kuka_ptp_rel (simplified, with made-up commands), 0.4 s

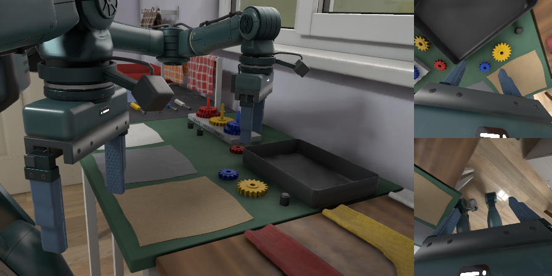R joints 89 39 -81 127 -86 97 -92, 334 -113 130, 0 0 -100, 0 -100 0, 110. L joints 71 56 -63 102 82 -103 34, 458 294 105, 0 0 -100, -15 -99 0, 73. Torso joints 265. Base. Camera 530 -422 327, -21 92 -32, 97 23 3

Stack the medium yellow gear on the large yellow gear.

L: PTP_REL {A1 -2.99, A2 -7.63, A3 -2.65, A4 -2.22, A5 -5.02, A6 3.05, A7 7.51}
